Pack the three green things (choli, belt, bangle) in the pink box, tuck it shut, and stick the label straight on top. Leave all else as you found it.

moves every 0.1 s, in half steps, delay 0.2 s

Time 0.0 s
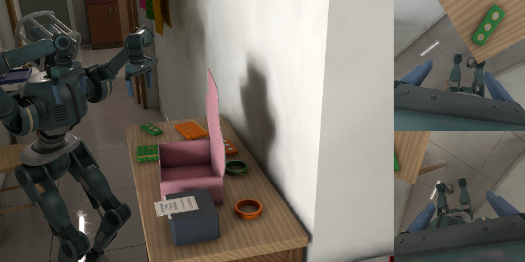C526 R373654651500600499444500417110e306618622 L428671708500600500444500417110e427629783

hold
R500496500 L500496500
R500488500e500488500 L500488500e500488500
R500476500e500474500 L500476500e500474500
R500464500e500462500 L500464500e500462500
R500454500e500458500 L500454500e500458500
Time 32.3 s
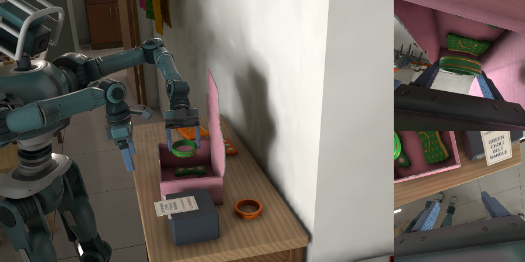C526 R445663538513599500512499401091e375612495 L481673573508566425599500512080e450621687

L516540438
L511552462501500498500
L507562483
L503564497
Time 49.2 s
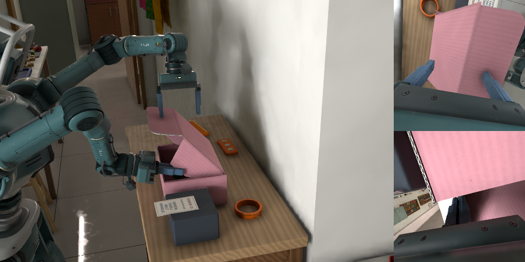C526 R481673540596524512488498599003e430600488 L479644571501596473402496482103e419604631

L513554504499502516500
L520548504497502516500
L523542507497500516500
L527538506499500518500
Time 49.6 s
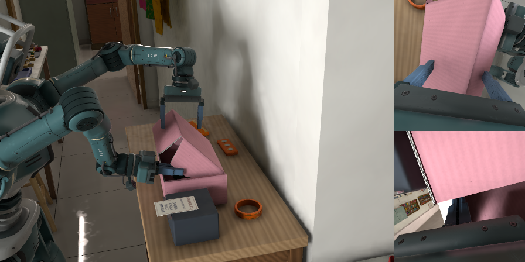C526 R481674540596524512489498599003e430600488 L480654572489595471403484483104e423610629

L531536507499502518500
L524526505499502512500
L513518504
hold
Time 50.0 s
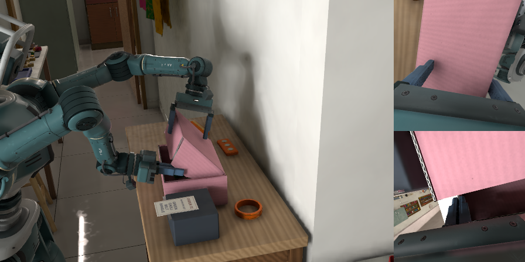C526 R481674540596526510490499599003e430600488 L484661572475592469406469484105e429617619

hold
R496496501501500498540
R487494500501500498540
R465490498499500498538
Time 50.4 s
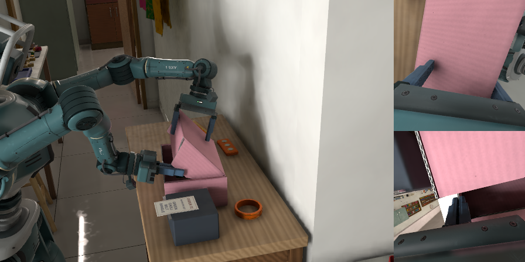C526 R481674540596527510490499599003e430600487 L485662573473591468407467484104e430618617

R446490493496498499500
R441492481487492502500e484472497
R449496467476486503500e478462489
R458504452461476505500e471452479
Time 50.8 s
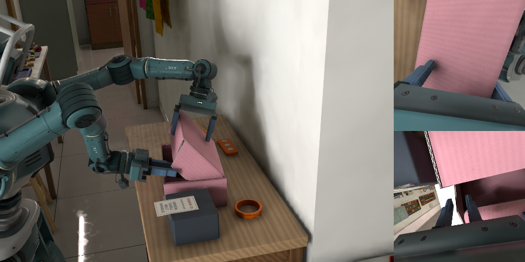C526 R474672539596526510489500599032e429598487 L486663573474591469407468484104e430618617

R465512440448468508500e466450467
R472516440441466508500e474464445
R476520445441466508500e484482425
R483522451441464508500e489500401
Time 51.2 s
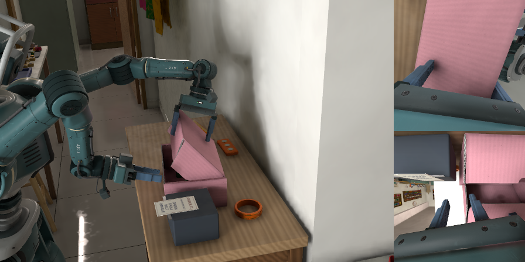C526 R464672529593533518472527592043e423588483 L486663573474591469407468484104e430618618

R486520456441464508500e489516386
R487522459441464508500e486522390
R490520462440464507500e481518409
R492520464439464509500e474510430
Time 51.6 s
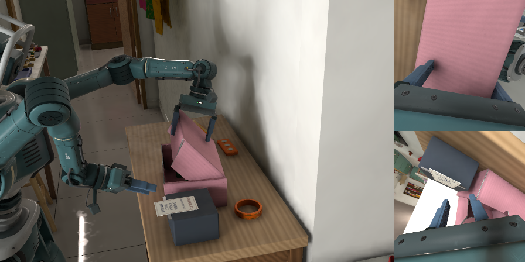C526 R460676518585547525449559562043e420588463 L486663573474591469407468484104e430618618

R493516467439462509500e473502450
R494514469440462507500e478496467
R496514472444466507500e486494483
R499508483465478505500e492496493
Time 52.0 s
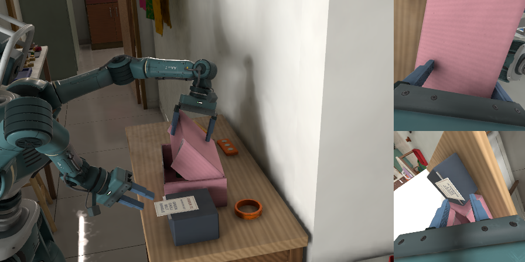C526 R458680510575562522434574515043e415590447 L486663573474591469407468484104e430618618

hold
hold
hold
R510500503 L504508501501498498495
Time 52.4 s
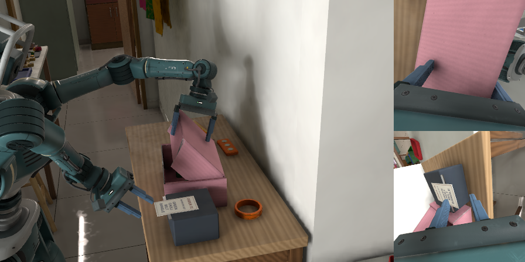C526 R457682506570569517433572484043e413590444 L486663573474591469407468484104e430618618

R519500506e507510498 L503510503501498496500
R521502506e509516492 L499516502503500488500
R517500505e507516492 L493524502504500480500
R515500504e504514493 L489532501504500472500
